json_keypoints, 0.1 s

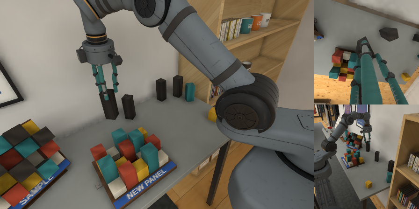R 666 206 232, 10 2 -99, 82 -56 7, 52. Base. Camera 89 398 557, 65 -49 -57, -63 -77 -5
{"arm": {"points": [654.1, 203.7, 351.7, 636.8, 226.6, 229.7, 696.0, 185.9, 235.0]}, "base": [0.0, 0.0, 0.000]}

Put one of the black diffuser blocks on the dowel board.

{"arm": {"points": [609.8, 213.9, 375.8, 602.6, 231.5, 254.5, 640.6, 196.3, 258.2]}, "base": [-0.2, 0.0, 0.000]}
